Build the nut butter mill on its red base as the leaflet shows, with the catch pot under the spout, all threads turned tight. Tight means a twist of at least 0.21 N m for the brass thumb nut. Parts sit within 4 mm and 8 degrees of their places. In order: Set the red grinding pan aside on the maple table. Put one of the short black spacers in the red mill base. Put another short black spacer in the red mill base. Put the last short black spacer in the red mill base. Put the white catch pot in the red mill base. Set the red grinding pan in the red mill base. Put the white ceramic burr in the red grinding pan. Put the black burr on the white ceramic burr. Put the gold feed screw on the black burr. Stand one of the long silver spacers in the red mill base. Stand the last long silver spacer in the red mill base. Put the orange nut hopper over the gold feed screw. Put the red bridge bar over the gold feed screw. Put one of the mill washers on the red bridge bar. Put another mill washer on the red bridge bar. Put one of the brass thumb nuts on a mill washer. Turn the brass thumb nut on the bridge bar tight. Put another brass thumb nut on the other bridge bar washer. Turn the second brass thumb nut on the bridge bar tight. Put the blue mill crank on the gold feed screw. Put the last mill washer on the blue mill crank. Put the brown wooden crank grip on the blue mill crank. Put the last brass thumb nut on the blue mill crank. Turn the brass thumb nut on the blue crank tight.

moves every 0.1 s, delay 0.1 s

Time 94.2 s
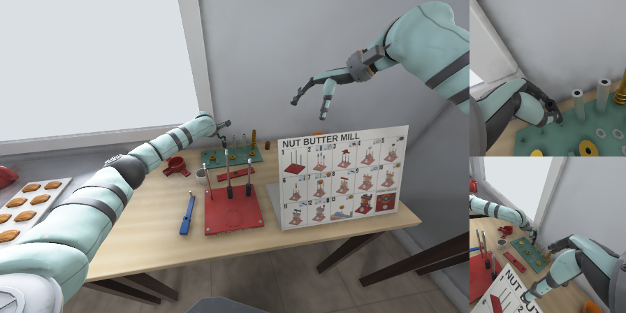C542 R545548351464592485454497589080t513490603i518589604m503590605e600537276 L481611407540591513531500405005t513472604i514447605m506463554e426571318 E514535

Lt503481492i502520492
Lt503479491i502521491
hold
Li504521491
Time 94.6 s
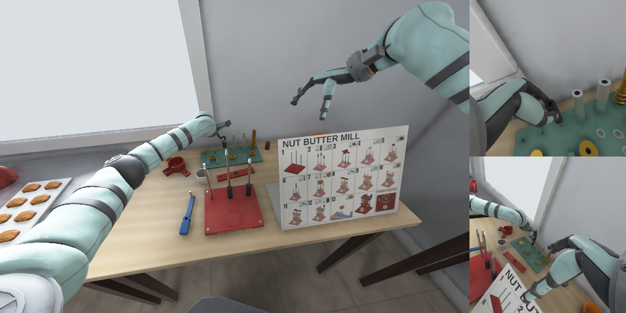C542 R545548351464592485454497589080t513490603i518589604m503590605e600537276 L481611407540591513531500405005t513472604i513447605m506462552e426571318 E514535

hold
hold
L498492491500504500500e491496500
L497486481500508500500e479494497
L496479471500512499500
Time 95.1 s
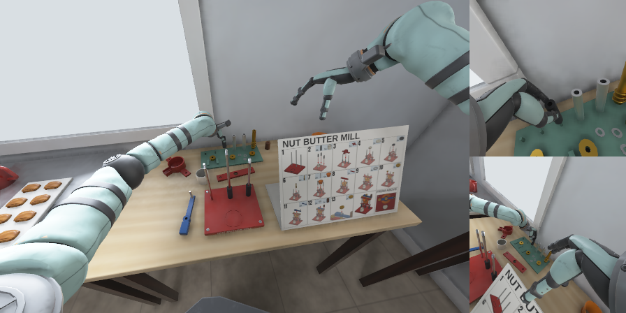C542 R545548351464592485454497589080t513490603i518589604m503590605e600536276 L480610405540591512529500404005t513472604i513447605m506462552e423570317 E514535

L495473463500515499500
L494471458500518500500
L494470455500519500500
L495469454500520499500
